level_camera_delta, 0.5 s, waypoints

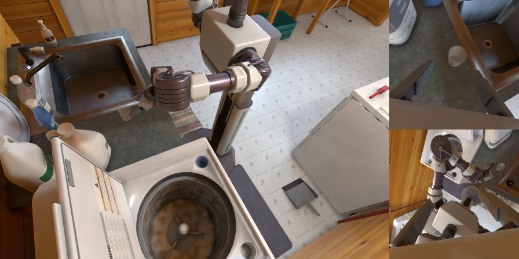R -20 245 659, 14 90 -40, -88 30 36, 104. L -224 803 638, -66 75 8, 12 0 99, 89. Camera 1834, 7 84 54, 100 -9 0

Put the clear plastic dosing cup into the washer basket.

R499500500 L439563516500500500491
